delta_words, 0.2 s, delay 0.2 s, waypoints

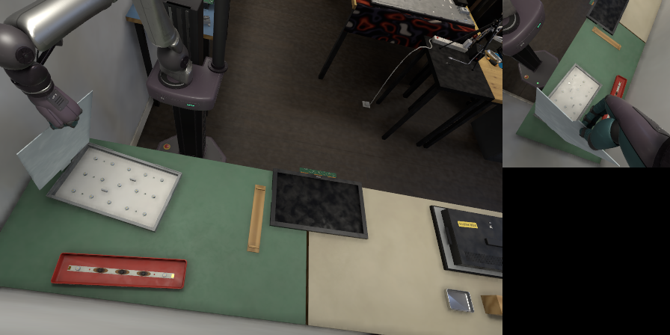R -416 616 435, -58 80 16, 76 61 -22, 0, tips 15 42 123, 19 54 123, 6 53 124, -10 43 56, -22 42 51. Base. Camera 1922, 15 87 46, 99 -16 0

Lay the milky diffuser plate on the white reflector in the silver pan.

R right 37 down 30 near 10 tipaway 0t507546464i499480489m498479486r500500500l501499501 B500500500
